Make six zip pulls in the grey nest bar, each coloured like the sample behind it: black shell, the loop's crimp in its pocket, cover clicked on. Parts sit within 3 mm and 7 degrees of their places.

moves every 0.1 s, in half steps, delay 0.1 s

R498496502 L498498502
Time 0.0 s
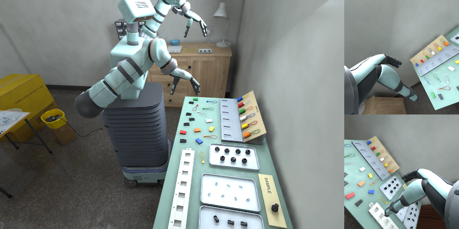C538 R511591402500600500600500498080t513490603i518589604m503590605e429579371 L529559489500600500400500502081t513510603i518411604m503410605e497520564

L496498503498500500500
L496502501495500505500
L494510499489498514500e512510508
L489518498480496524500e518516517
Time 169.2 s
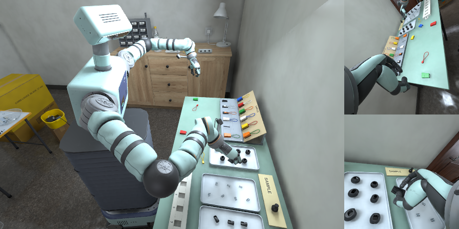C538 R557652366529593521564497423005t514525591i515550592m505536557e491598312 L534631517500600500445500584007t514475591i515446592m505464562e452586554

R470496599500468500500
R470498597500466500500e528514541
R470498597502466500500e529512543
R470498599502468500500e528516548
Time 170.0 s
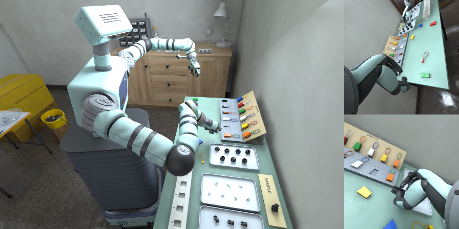C538 R544653410516594532593497463005t514525591i515550592m505536557e503606331 L534631518500600500445500584007t514475591i515446592m505464562e452586554

R489538529502480500500
R496536509502486500500
R498526500500490500500
R497514496
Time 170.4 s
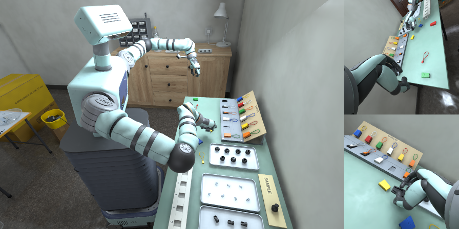C538 R542661419510593534598498478005t514525591i515550592m505536557e503611336 L534631518500600500445500584007t514475591i515446592m505464562e452586554

R498502498
R498496498502500500500
Rt501504498i500497498
hold
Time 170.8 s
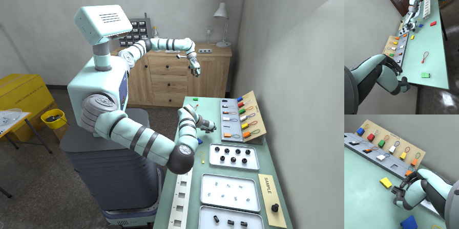C538 R541663419509593535598498480005t514525591i515550592m505536557e502612335 L534631518500600500445500584007t514475591i515446592m505464562e452586554

R500498498
hold
hold
R498496498
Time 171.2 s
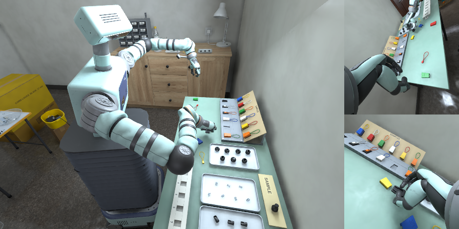C538 R542663419509593535598498480005t515525591i515550592m505536557e502612335 L534631518500600500445500584007t514475591i515446592m505464562e452586554

hold
R498500498
R500516498
R500532498
R497530496
R497520496e499506504
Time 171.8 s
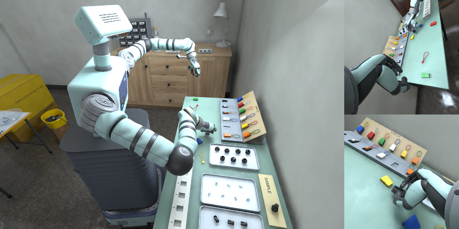C538 R542667419509593535598498480005t515525591i515550592m505536557e501614336 L534631518500600500445500584007t514475591i515446592m505464562e452586554

R498512498
R498504500
R498500498
hold
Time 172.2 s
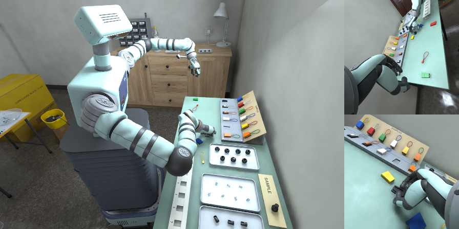C538 R542670419509593535598498480005t515525591i515550592m505536557e501615336 L534631518500600500445500584007t514475591i515446592m505464562e452586554

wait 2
Rt500502499i500498499
Rt499500500i500499500
Rt500499500i500501500
Rt500498500i500502500
